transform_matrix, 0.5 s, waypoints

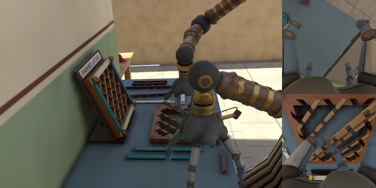R 522 62 72, 0 0 -100, 72 69 0, 6, tips 0 -13 178, 148 0 156, -1 13 178, -148 0 155. L 479 562 170, 0 0 -100, -94 34 0, 195, tips 0 110 179, 110 0 179, 0 -110 179, -110 0 179. Base. Camera 527 1216 713, 16 -89 -42, -99 -14 -9
right matrix: -0.691 0.723 -0.003 0.522 0.723 0.691 -0.002 0.062 0.000 -0.004 -1.000 0.072; gripper: 0.006; thumb: 0.000 -0.013 0.178; index: 0.148 0.000 0.156; middle: -0.001 0.013 0.178; ring: -0.148 0.000 0.155
left matrix: -0.339 -0.941 -0.002 0.479 -0.941 0.339 0.002 0.562 -0.001 0.002 -1.000 0.170; gripper: 0.195; thumb: 0.000 0.110 0.179; index: 0.110 0.000 0.179; middle: 0.000 -0.110 0.179; ring: -0.110 0.000 0.179
base: 0.000 0.000 0.000

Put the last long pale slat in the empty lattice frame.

right matrix: -0.697 0.717 -0.004 0.516 0.717 0.697 -0.004 0.063 0.000 -0.005 -1.000 0.059; gripper: 0.000; thumb: 0.000 -0.001 0.171; index: 0.148 0.000 0.155; middle: 0.000 -0.004 0.167; ring: -0.149 0.000 0.155
left matrix: -0.339 -0.941 -0.002 0.479 -0.941 0.339 0.003 0.562 -0.002 0.002 -1.000 0.170
